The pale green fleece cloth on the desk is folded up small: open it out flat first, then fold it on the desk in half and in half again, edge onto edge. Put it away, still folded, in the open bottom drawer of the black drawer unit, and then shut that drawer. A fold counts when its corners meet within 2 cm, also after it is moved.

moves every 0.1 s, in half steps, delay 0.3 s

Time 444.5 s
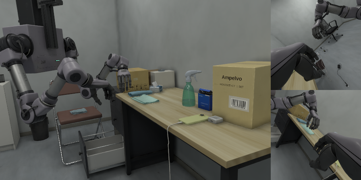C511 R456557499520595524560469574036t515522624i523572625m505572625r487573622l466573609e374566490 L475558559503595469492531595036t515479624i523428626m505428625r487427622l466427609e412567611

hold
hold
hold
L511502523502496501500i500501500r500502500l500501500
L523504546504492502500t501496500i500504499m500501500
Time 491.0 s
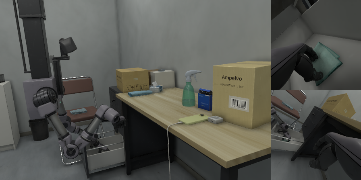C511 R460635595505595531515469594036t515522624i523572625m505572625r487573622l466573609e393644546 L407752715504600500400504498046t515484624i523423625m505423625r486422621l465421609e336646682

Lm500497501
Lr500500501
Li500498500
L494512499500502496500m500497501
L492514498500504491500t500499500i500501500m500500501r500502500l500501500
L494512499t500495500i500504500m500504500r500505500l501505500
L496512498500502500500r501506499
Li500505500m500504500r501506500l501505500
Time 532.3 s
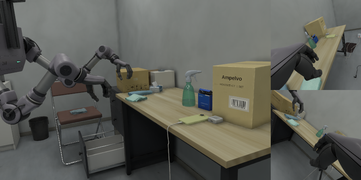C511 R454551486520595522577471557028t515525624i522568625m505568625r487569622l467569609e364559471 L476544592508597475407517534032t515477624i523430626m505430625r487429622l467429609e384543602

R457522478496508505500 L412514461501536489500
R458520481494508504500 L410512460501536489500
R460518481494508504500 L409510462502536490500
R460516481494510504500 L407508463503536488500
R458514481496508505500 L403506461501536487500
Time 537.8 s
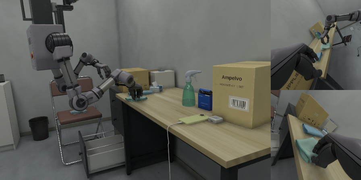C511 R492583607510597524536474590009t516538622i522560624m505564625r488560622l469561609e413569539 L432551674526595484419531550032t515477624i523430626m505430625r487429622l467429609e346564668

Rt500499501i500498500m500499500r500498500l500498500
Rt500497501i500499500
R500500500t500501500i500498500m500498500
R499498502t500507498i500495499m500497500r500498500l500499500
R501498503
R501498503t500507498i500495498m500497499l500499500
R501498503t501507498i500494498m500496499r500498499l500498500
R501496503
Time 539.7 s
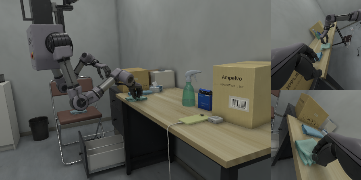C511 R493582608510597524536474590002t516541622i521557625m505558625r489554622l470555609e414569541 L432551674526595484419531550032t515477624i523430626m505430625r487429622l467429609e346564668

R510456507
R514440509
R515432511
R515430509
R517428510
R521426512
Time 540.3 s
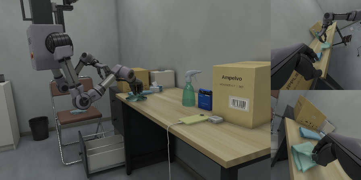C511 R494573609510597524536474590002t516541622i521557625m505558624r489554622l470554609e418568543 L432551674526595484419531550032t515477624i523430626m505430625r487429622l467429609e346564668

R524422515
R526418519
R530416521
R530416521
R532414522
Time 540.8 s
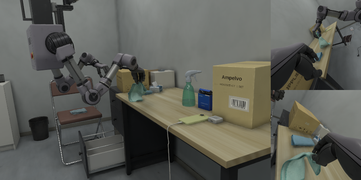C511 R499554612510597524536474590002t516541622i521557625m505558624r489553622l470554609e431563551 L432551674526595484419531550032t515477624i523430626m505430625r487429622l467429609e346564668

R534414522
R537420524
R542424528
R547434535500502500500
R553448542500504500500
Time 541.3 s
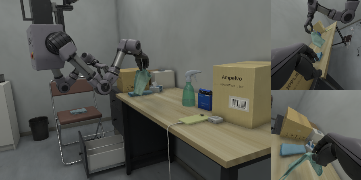C511 R508531618509597524536474590001t516541622i521557625m505558624r489553621l470554609e447551563 L432551674526595484419531550032t515477624i523430626m505430625r487429622l467429609e346564668

R557462549500506500500
R560476550498508499500
R562486551498508499500
R563488554
R563490554501506498500
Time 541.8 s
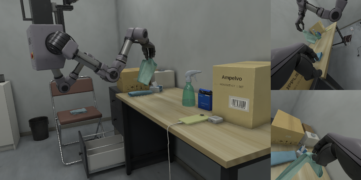C511 R521515628509597524538475589001t515541622i521557625m505558624r489553621l470554609e459534576 L432551674526595484419531550032t515477624i523430626m505430625r487429622l467429609e346564668

R561492553499508497500
R557494549499508497500
R546494539
R532496526501504498500
hold
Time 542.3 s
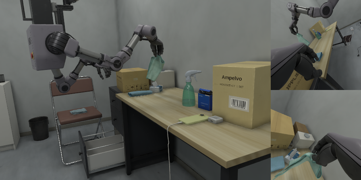C511 R537512642510597522543476587001t515541622i521557625m505558624r489553621l470554609e464518585 L432551674526595484419531550032t515477624i523430626m505430625r487429622l467429609e346564668

hold
hold
hold
hold
hold
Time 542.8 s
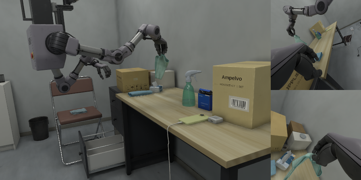C511 R544511648511597521545476586001t515541622i521557625m505558624r489553621l470554609e465509588 L432551674526595484419531550032t515477624i523430626m505430625r487429622l467429609e346564668

hold
hold
hold
hold
hold
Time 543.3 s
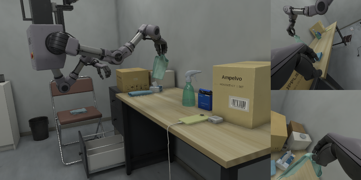C511 R544511648511597521545476586001t515541622i521557625m505558624r489553621l470554609e465510588 L432551674526595484419531550032t515477624i523430626m505430625r487429622l467429609e346564668

hold
hold
hold
hold
hold
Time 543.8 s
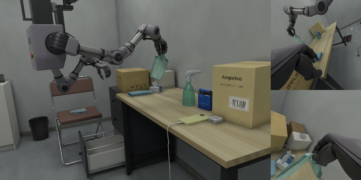C511 R544511648511597521545476586001t515541622i521557625m505558624r489553621l470554609e465510588 L432551674526595484419531550032t515477624i523430626m505430625r487429622l467429609e346564668

hold
hold
hold
hold
hold
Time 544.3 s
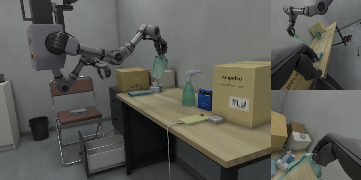C511 R544511648511597521545476586001t515541622i521557625m505558624r489553621l470554609e465510588 L432551674526595484419531550032t515477624i523430626m505430625r487429622l467429609e346564668

hold
hold
hold
hold
hold
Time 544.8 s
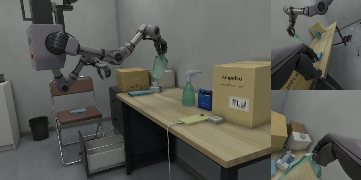C511 R544511648511597521545476586001t515541622i521557625m505558624r489553621l470554609e465510588 L432551674526595484419531550032t515477624i523430626m505430625r487429622l467429609e346564668

hold
hold
hold
hold
hold
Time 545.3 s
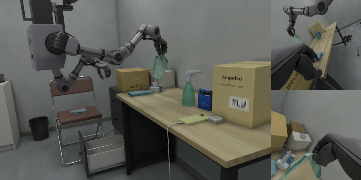C511 R544511648511597521545476586001t515541622i521557625m505558624r489553621l470554609e465510588 L432551674526595484419531550032t515477624i523430626m505430625r487429622l467429609e346564668

hold
hold
hold
hold
hold
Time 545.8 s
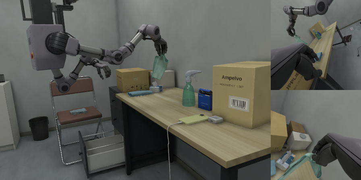C511 R544511648511597521545476586001t515541622i521557625m505558624r489553621l470554609e465510588 L432551674526595484419531550032t515477624i523430626m505430625r487429622l467429609e346564668

hold
hold
hold
hold
hold
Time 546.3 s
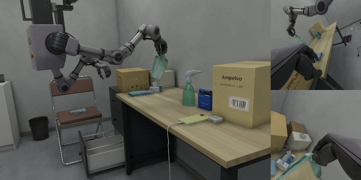C511 R544511648511597521545476586001t515541622i521557625m505558624r489553621l470554609e465510588 L432551674526595484419531550032t515477624i523430626m505430625r487429622l467429609e346564668

hold
hold
hold
hold
R489506499499496502500
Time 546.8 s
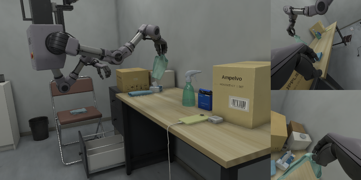C511 R544511648511597521545476586001t515541622i521557625m505558624r489553621l470554609e465510588 L432551674526595484419531550032t515477624i523430626m505430625r487429622l467429609e346564668

R475514497499494502500
R458524496500490500500
R445530494500488500500
R443530493500488500500
R443530493500486500500
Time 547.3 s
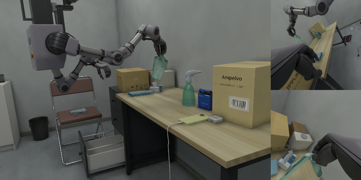C511 R541512647510597521543476587001t515541622i521557625m505558624r489553621l470554609e464512588 L432551674526595484419531550032t515477624i523430626m505430625r487429622l467429609e346564668

R443530493500486500500
R444532492499486502500
R450536488499488502500
R459542483499490502500
R473548478499492502500
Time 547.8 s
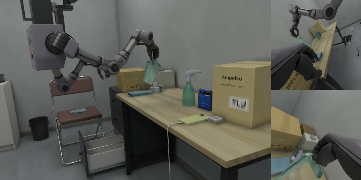C511 R527520646509597523533476591001t515541622i521557625m505558624r489553621l470554609e457527587 L432551674526595484419531550032t515477624i523430626m505430625r487429622l467429609e346564668

R484552473
R492550470502500501500
R495550469
R496548467500500500500
R496548465
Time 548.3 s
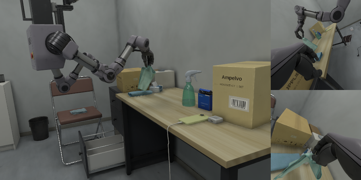C511 R517531641506597523526476594001t516541622i521557625m505558624r489553621l470554609e451538582 L432551674526595484419531550032t515477624i523430626m505430625r487429622l467429609e346564668

R496550461497500501500
R494550455
R494550451496500503500
R493548448r500499500
R495546449496500500500
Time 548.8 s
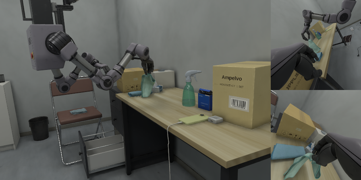C511 R516544632506597523526476594001t516541622i521557625m505558624r489553621l470554609e447548572 L432551674526595484419531550032t515477624i523430626m505430625r487429622l467429609e346564668

R493546448496500500500
R493546448
R494546446497500501500
R494546446495500502500
R494542451
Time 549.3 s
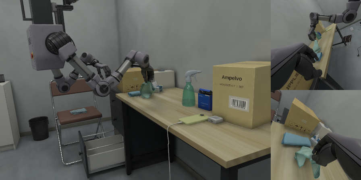C511 R514557618505598520527480594001t516541622i521557625m505558624r489553622l470554609e444555557 L432551674526595484419531550032t515477624i523430626m505430625r487429622l467429609e346564668

R496526470
R499510488
hold
hold
hold
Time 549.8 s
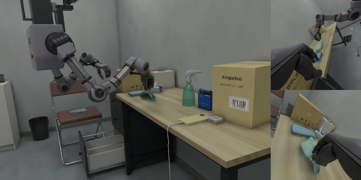C511 R513568606505598517527482595001t516541622i521557625m505558624r489553621l470554609e441559542 L432551674526595484419531550032t515477624i523430626m505430625r487429622l467429609e346564668

hold
R497514479497498501500
R493528457495498502500
R492536446495500502500
R493534448495500502500
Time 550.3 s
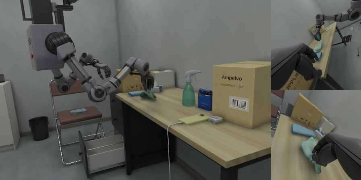C511 R513568605505598517527482595001t516541622i521557625m505558624r489553621l470554609e441559542 L432551674526595484419531550032t515477624i523430626m505430625r487429622l467429609e346564668

R494534451495500502500
R495530454495500502500
R494524460496500500500
R496518467496500500500
R496510480t500502499i500498499m500501500r500505501l499504501
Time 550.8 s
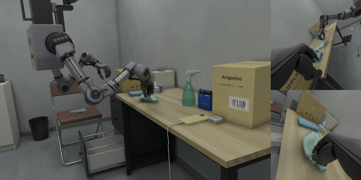C511 R511577592503599512527487596001t516541622i521557625m505558624r489553621l470554609e438558528 L432551674526595484419531550032t515477624i523430626m505430625r487429622l467429609e346564668

R500502491t500491501i501507500m500508501r499512501l498510501
R501498494t500484502i501513500m500512501r498517500l497513500
R499498493t500482502i501513501m500511501
R499498493t499489501l499507499
R499498493l499505500
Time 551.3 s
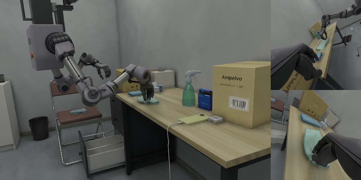C511 R510580586503599510527490596008t515537623i522559625m505562625r488560622l469560610e437557520 L432551674526595484419531550032t515477624i523430626m505430625r487429622l467429609e346564668

R499498493t500499500r500501500
R499494493
R500480496
R500462500
R500444509
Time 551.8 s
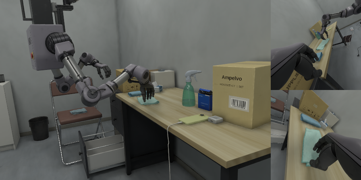C511 R510580584502599510527490596032t515523624i523570626m505570626r487570622l467571609e437556517 L432551674526595484419531550032t515477624i523430626m505430625r487429622l467429609e346564668

R499432517502504501500
R497430530503510499500
R494440541504516497500
R493452543505516498500
R494466532504512500500
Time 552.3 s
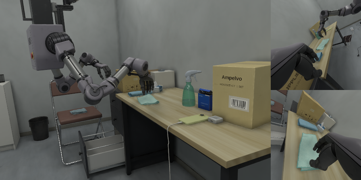C511 R510567586503599510529489595032t515523624i523570626m505570626r487571622l467571609e441554517 L432551674526595484419531550032t515477624i523430626m505430625r487429622l467429609e346564668

R499482517
R500494504
hold
hold
B500500499
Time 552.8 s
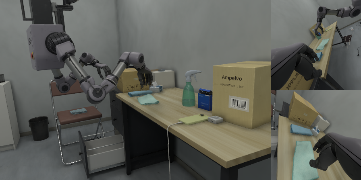C511 R509557594505599513538486591032t515523624i523570626m505570626r487571622l467571609e442556528 L432551674526595484419531550032t515477624i523430626m505430625r487429622l467429609e346564668

B500500491
B500499477
B501499460
B501499446
B501499437
B501499430
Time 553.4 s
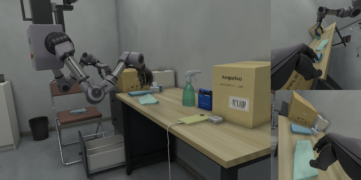C511 R509557590505599513540486590032t515523624i523570626m505570626r487571622l467571609e440556526 L434551673526595483421531552032t515477624i523430626m505430625r487429622l467429609e349564668

B502499430
B502499432
B502499441
B501499453
B500499468
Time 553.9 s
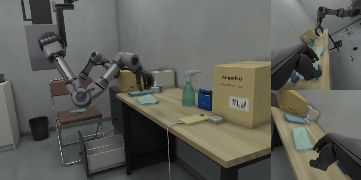C511 R507557554508599511560486579032t515523624i523570626m505570626r487571622l467571609e425556508 L453551652521595478435531569032t515477624i523430626m505430625r487429622l467429609e369564668

B500499485
hold
hold
hold
hold
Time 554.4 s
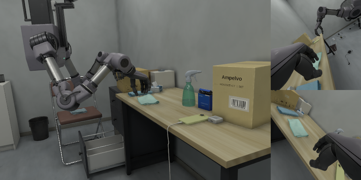C511 R501557532510599510571486569032t515523624i523570626m505570626r487571622l467571609e414556499 L463551637517595475446531578032t515477624i523430626m505430625r487429622l467429609e383564665

hold
hold
hold
R501502516500492500500t500502500i500498500m500498500r500498500l500498500 L511504496502502501500t500498500i500502500m500502500r500502500l500502500
R500504533502484501500t500505499i500496499m500498499 L524510491501506503500t500495499i500503499m500501500
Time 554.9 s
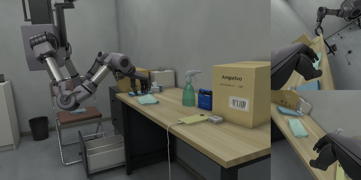C511 R501557532510599510571486569032t515523624i523570626m505570626r487571622l467571609e414556499 L463551637518595475446531578032t515477624i523430626m505430625r487429622l467429609e382564665

R502506552502476501500t500501500i500498500m500498500 L540514490503508504500t500498500i500502500l500501500
R504508562502470501500t500502500i500498500 L547516489505510504500m500501500l500501500
R505510571503466504500t500506499i500497499m500498500 L551518486504512506500
R504510568503468504500t500500501i500500499m500499500 L550516483505512504500
R503510570504468502500i500502500m500501500 L550518483505512504500
